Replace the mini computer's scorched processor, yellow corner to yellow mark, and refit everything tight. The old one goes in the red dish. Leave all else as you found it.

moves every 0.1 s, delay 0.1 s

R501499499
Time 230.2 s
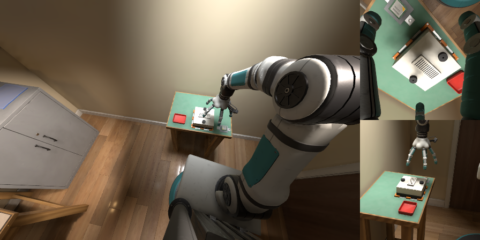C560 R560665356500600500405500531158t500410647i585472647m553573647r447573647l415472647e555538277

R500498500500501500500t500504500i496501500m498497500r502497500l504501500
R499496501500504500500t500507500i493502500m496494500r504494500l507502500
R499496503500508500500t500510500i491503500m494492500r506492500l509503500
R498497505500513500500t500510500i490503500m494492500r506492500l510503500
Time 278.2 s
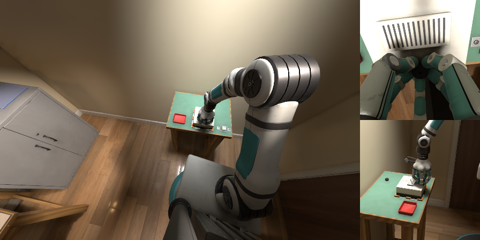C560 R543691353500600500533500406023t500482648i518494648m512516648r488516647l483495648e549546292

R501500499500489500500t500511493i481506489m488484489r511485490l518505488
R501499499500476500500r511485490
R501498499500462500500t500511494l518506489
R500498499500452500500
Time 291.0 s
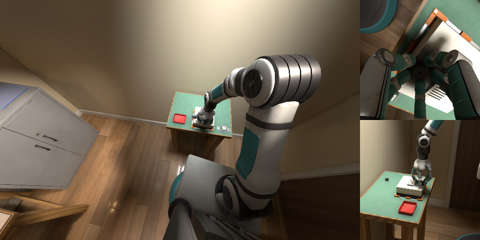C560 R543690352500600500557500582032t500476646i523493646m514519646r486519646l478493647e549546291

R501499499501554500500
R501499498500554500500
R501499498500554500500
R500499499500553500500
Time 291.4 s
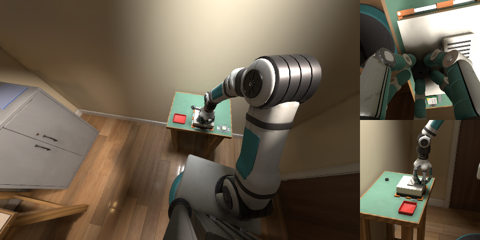C560 R543690352500600500598500518032t500476646i523493647m514519646r486519646l478493647e549546291

R500499499500553500500
R501499499500554500500
R501499499501554500500
R501499499501553500500i499500500r500499500l501501500
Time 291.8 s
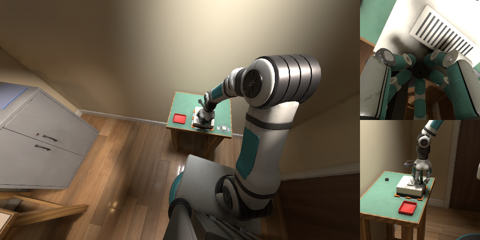C560 R543690352500600500582500443032t500476646i523493646m514519646r486519646l478493647e549546291

R500499499500545500500t500504500i496501500m498497500r502496500l505502500
R500499499500534500500t500507500m496495500r503496500
R500499499500520500500t500504500i495502500m494493500r503496500l505502499
Rt500504500i495502500m497497500r503496500l506502499
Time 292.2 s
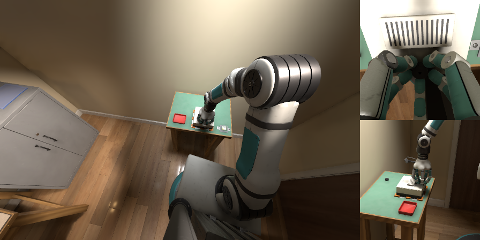C560 R543690352500600500536500407025t500481646i520494647m512516646r488516647l481494647e549546291

R501499499500492500500t500499500i495502500m500501500r503496500
R501499499500479500500t500503499i496501498m498497498r502497498l504501498
R501499499500465500500t500506497i492502495m495492495r505494495l508503495
R501499499500453500500t500507497r505494495l509503495
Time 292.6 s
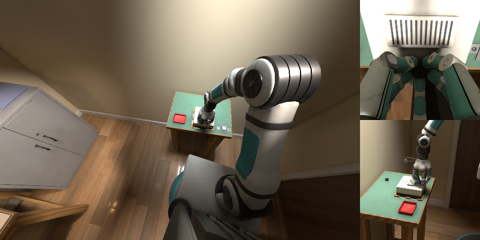C560 R543690352500600500552500414022t500481647i518494648m511516647r489515647l483494647e549546291

R501499499500448500500i491502495m495492496r506493495l510503495
R501499499500447501500t500507496i490502494m494491495r507492495l511504494
R501499499500446501500t500508496i488503494m494490494r507491494l512505493
R500498499500446500500
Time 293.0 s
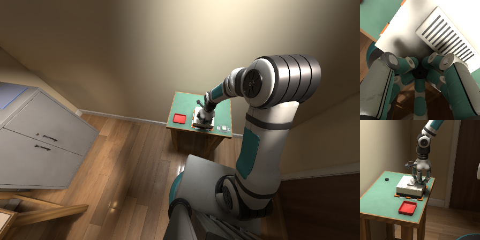C560 R543691352500600500596500473020t500482646i518495646m510514646r489514646l483494647e549546291

R500498499501446500500
R500499499500446500500
R501498499500447500500
R501498499500447500500
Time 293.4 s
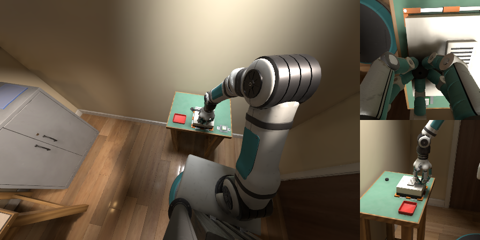C560 R543691352500600500587500550020t500482646i517495646m511514646r489514646l483495646e549546291

R500499499500446500500
R500499499500446500500
R500498499500446500500
R500499498500447500500
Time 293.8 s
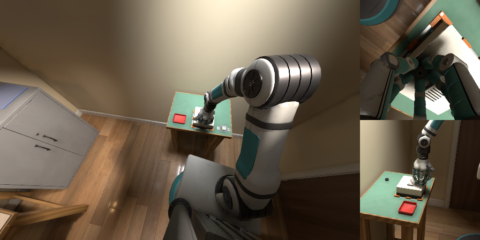C560 R543690352500600500526500597020t500482646i517495646m511514646r489514646l483495646e549546291

R500499498500447500500
R501498498500446500500
R501499498500446500500
R500499498500446500500i488502493m493491494
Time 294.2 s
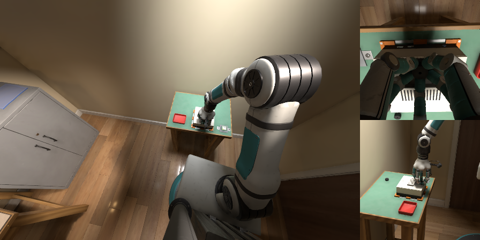C560 R543690352500600500450500586020t500482646i517495646m511514646r489515646l483495646e549546291

R500499498500446500500
R501499498500447500500
R501499499500447500500
R500499499500446500500
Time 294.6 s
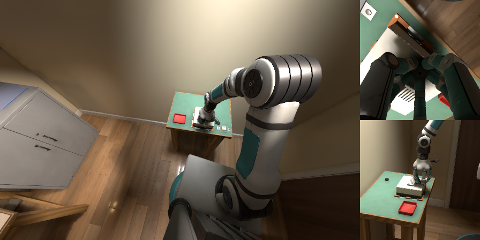C560 R543690352500600500403500526020t500482646i517495646m510515646r489515646l483495646e549546291

R501499498500446500500
R501499498500446500500
R501499498500447500500i489501495m494491495l511505494
R501499499500447500500t500503499i495501498m497496498r503496498l505502498
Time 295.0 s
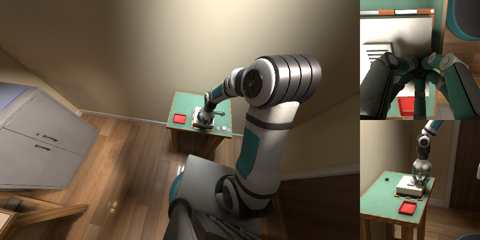C560 R543690352500600500409500458020t500482646i517495646m510514646r489514646l483495646e549546291

R501499499501446500500t500499500i500501500m501500500r500500501l501500500
R501499498501451500500i501500500r500501500l499500500
R501499498500462500500m500501500r500501500
R500499499500476500500t500499499i501499499m501501499r500501499l499500499
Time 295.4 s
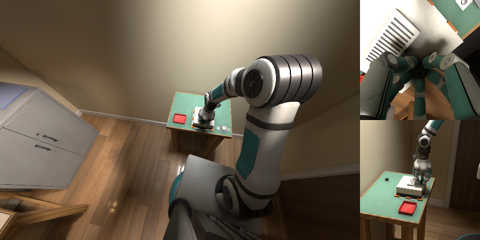C560 R543690352500600500470500405023t500480647i519495647m511515646r488516647l482494647e549546291

R500499499500489500500i501499499r499501499l499500499
Rt500496500i503498500m502503500r498503500l497499500
Rt500497500i503499500m502502500r498502500l496499500
hold
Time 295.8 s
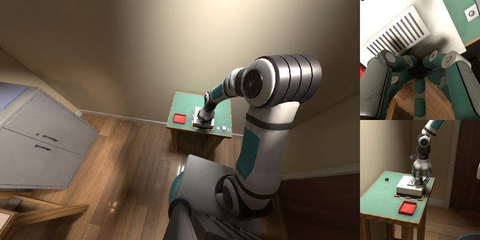C560 R543690352500600500485500401027t500478646i521493646m512517646r487517646l480493647e549546291

R501499499500506500500t500499500m501501500r499501500
R501499500500517500500
R501499500500531500500m501501501
R501499500500544500500r500501500
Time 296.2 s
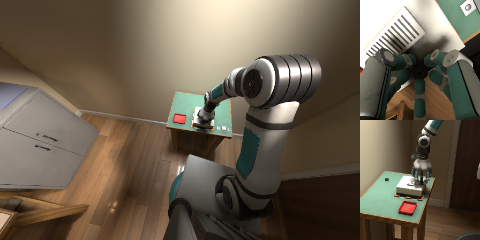C560 R543690353500600500468500405030t500477646i522493646m513518646r486519646l477493647e549546291

R501499499500551500500
R501499499500553500500
R501499499500553500500
R501499499500554500500
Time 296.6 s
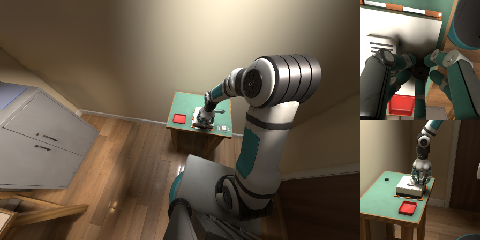C560 R543690353500600500413500451032t500476646i522493646m514519647r486519646l477493647e549546291

R501499498500554500500
R500499498500554500500
R500499499500553500500
R500499499500553500500
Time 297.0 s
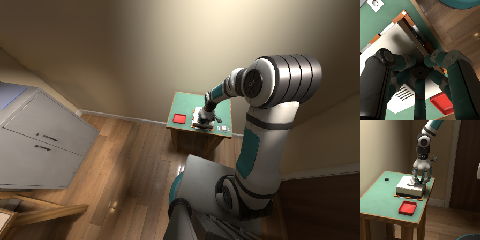C560 R543690353500600500404500528032t500476646i522493646m514519647r486519646l477493647e549546291

R501499499500554500500
R501499499500554500500
R501499499500554500500
R500499499500553500500
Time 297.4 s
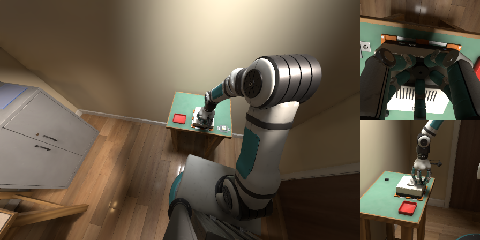C560 R543690353500600500452500588032t500476646i522493646m514519647r486519646l477493647e549546291

R500499499500553500500
R501499499501554500500
R501499499501554500500
R501499499500554500500
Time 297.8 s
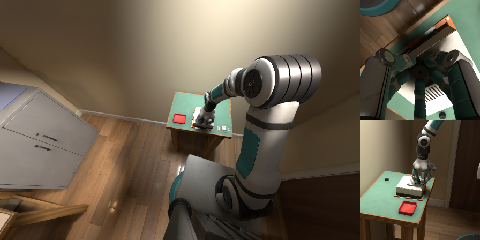C560 R543690353500600500529500596032t500476646i522493646m514519647r486519646l477493647e549546291

R500499499500553500500
R500499499500553500500
R501499498500554500500
R501499499501554500500
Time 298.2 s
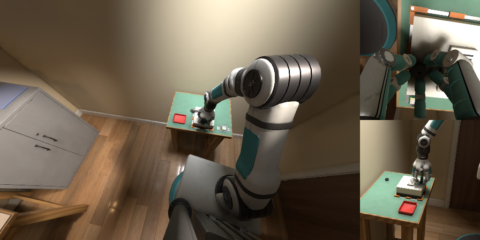C560 R543690353500600500583500556032t500476646i522493646m514519647r486519646l477493647e549546291

R501499499501553500500
R500499499500553501500
R500499499500554501500
R501499499500554500500
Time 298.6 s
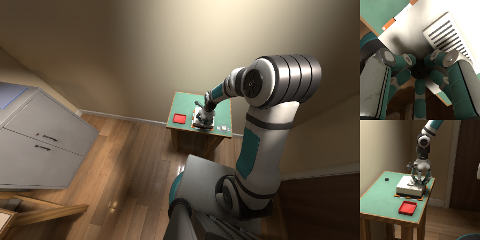C560 R543690353500600500596500471032t500476646i522493646m514519647r486519646l477493647e549546291

R501499498500554500500
R500499498500550500500t500501500i499500500m499498500r501498500l502501500
R500499499500541500500t500505500i495501500m497496500r502496500l505502500
R501499499500529500500t500508500i492502500m497496500
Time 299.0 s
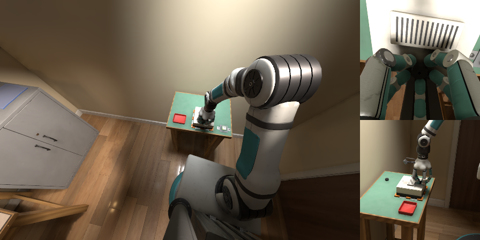C560 R543690352500600500550500414030t500477646i522493646m514519647r487519646l478493647e549546291

R501499499500515500500t500504500i496501500m497496500r503496500l505502500
R501499499501501500500t500504500i496501500m497495500r503496500l505502500
R501499499501486500500t500501499i498501499m498498499r502498499l503501499
R501499499500473500500t500505498i493502497m496494496r504494496l507502496
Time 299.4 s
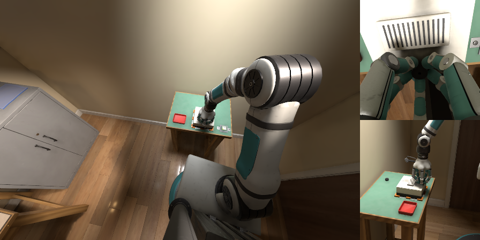C560 R543690353500600500537500407022t500482647i517494647m511515648r488516647l481494648e549546291

R501500499500460500500t500508495i489504493m494491493r507491493l512504492
R500499499500451500500t500509495i488504493m493490493r507490493l513504492
R501499499500447500500i489503494m494491494r507491494l512504493
R501499499500446500500
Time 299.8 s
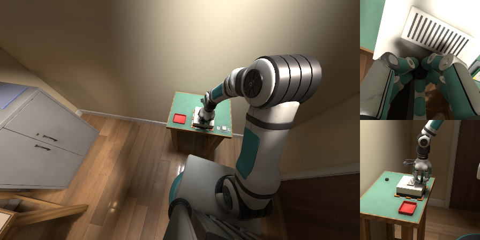C560 R543690353500600500578500437020t500482646i516495646m510514646r489515646l482494646e549546291

R501498499500447500500t500508496
R501498499500447500500l511505494
R501499499501446500500
R501499499501446500500
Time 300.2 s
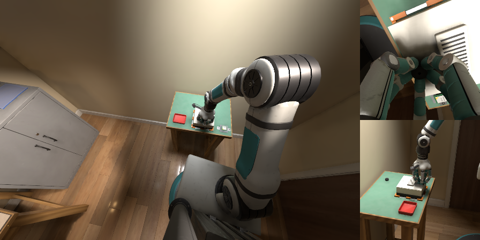C560 R543690353500600500598500520020t500482646i516494646m510514646r489515646l482494646e549546291

R501498499500446500500
R502498499500446500500
R502499499500447500500
R502499499500447500500r505491495
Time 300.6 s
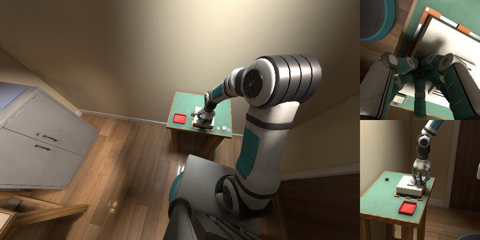C560 R543690353500600500555500584020t500482646i517494646m511514646r490515646l483494646e549546291

R502498499500446500500
R502499499500446500500
R502499499501447500500
R502498500501447500500
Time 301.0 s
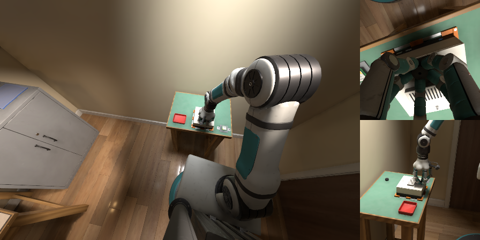C560 R543690352500600500479500598020t500482646i517494646m511514646r489515646l483494646e549546292

R502499500500446499500
R501499500500446499500
R501498500501446500500
R501499500501446500500
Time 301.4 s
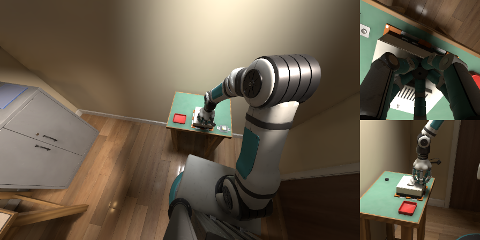C560 R543690352500600500416500554020t500483646i517494646m511514646r489515646l483494646e549546292

R501499500500447500500
R501499500500447500500
R501499500500446500500
R501499500501446500500
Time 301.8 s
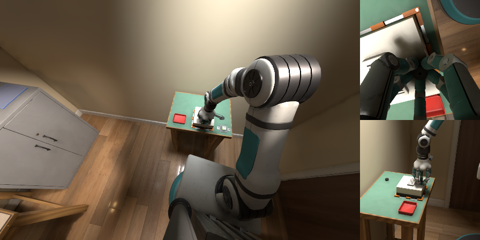C560 R543690352500600500402500479020t500483646i517494646m511514646r489515646l483494646e549546292

R501499500501447500500t500506497i491502495m496493496r503492496l508503496
R501499500500447500500t500502499i497501499m499497499r501497499l503501499
R501499500500447500500t500499500i501500500m501500500r501500500l499500500
R501499499500455500500r500501500
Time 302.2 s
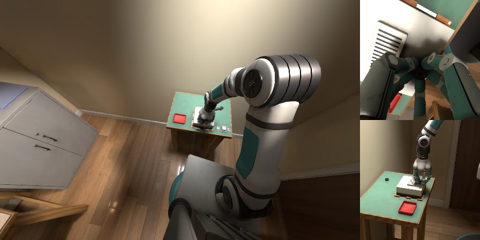C560 R543690353500600500446500416021t500483646i517495646m511515647r489516646l482494647e549546292

R501499499501467500500t500499500i501499500m500500499
R500499499501481500500t500499500i501499500m501501500r499500500l500500499
Rt500497500i503499500m502502500r498502500l498499500
Rt500497500i503499500m503503500r498503500l496499500
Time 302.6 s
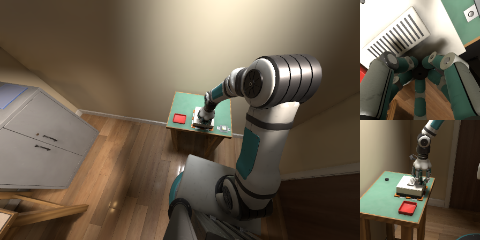C560 R543690353500600500484500401024t500481646i518494646m512516646r488517647l481494646e549546291

R501499499m502502500l497499500
R501499499500502500500t500498500i502499500r499501500
R501499499500510500500t500498500i502499500
R501499499500521500500m500501500
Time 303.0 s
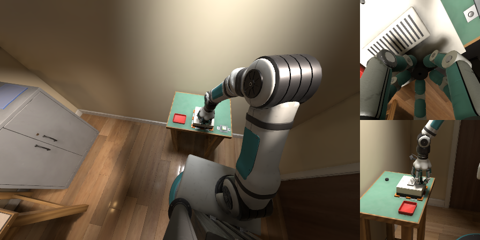C560 R543690353500600500482500402030t500478646i521493646m514519646r486519647l478493646e549546291

R501499498500536500500
R500499498500548501500
R500499499500553501500
R501499499500554500500
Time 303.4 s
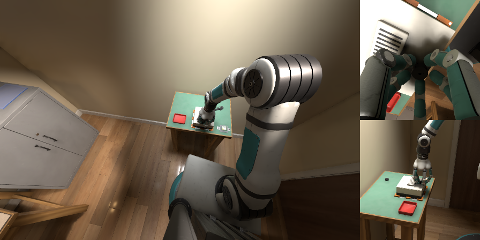C560 R543690352500600500432500427032t500477646i523493646m514519647r486519647l478493646e549546291

R501499499500554500500
R500499499500554500500
R500499499500555500500
R501499499500555500500
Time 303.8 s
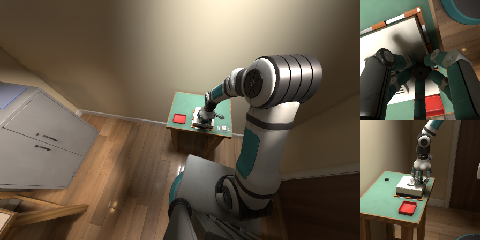C560 R543690353500600500401500487032t500477646i523492646m514519647r486519647l478493646e549546291

R501499499500554500500
R501499499500554500500
R500499499500554500500
R500499499500555500500
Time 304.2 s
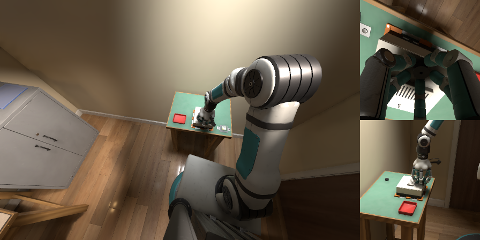C560 R543690353500600500429500570032t500477646i523492646m514519647r486519647l478493646e549546291

R501499499500555500500
R501499498500554500500
R501499498501554500500
R500499499501554500500
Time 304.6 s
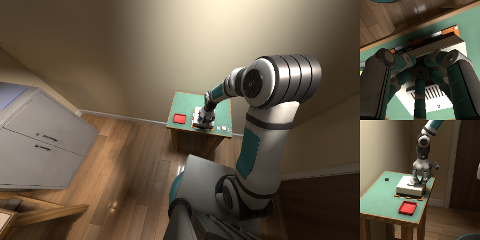C560 R543690353500600500491500600032t500477646i523492646m514519647r486519647l478493646e549546291

R500499499500554501500
R501499499500555501500
R501499499500555500500
R501499499500553500500i499500500m499499500r501499500l501500500
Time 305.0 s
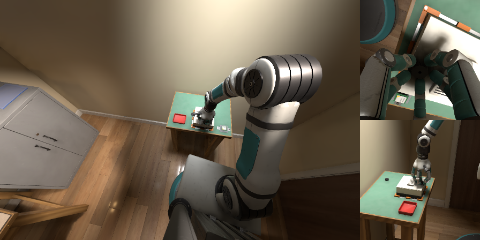C560 R543690353500600500572500569032t500477646i523492646m514519647r486519647l478493646e549546291

R500499499500544500500t500504500i496501500m497496500r503496500l504501500
R500499499500533500500
R500499499501518500500t500504500i496502500m497496500r503496500l504501500
R501499499501505500500i496502500m497496500r503496500l504501500
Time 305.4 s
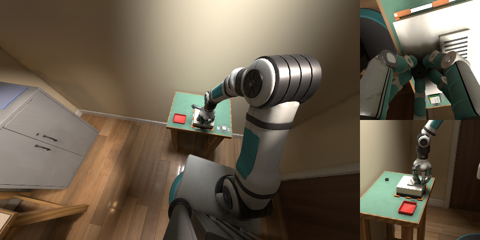C560 R543690353500600500598500521026t500479646i520493646m512517647r488517647l480494646e549546291

R501499499500491500500t500499500i496502500m497496500r503496500l505501500
R501499499500478500500t500501500i499500500m499498500r501499500l501500500
R501499499500464500500t500504498i495501497m498496497r503495497l505502497
R500499499500453500500t500508496i491502494m495492494r506492494l509504494
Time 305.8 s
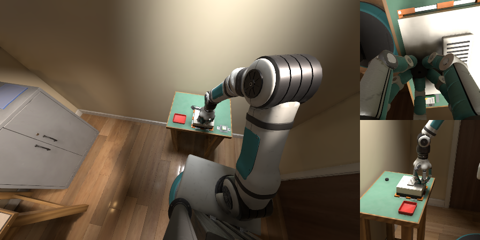C560 R543690353500600500593500537022t500479647i518494647m510514647r489515648l482493647e549546291

R500499499500447500500t500510496i487504493m493490493r508490493l512505493
R501499499500445500500t500509496i488503494
R501499498500445500500t500508496
R501499498500446500500i488502494r506490494
